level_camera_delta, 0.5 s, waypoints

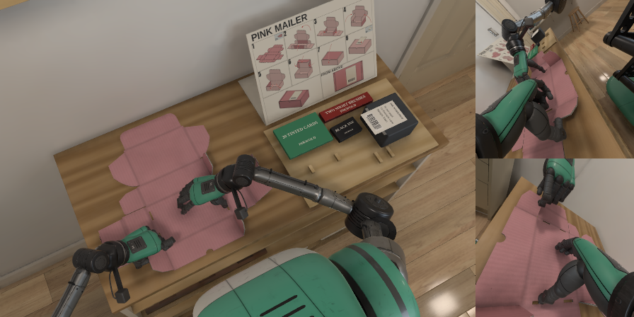R -83 1190 437, -4 100 1, -99 -4 -13, 96, tips 15 -13 122, 21 105 124, 4 106 125, -12 107 122, -28 105 102. L -199 1165 296, 10 99 8, -83 13 -54, 28, tips 17 -16 107, 17 -74 107, 6 -44 74, -10 -40 66, -21 -39 60. Base. Camera 2004, 1 90 44, 100 -1 0

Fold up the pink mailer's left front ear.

R501519500498500495500t502504501i500500500m498506501r500500500l500500500 L556488531500500499494t502494498i500500501m500500500r500500499l500500500 B500500499
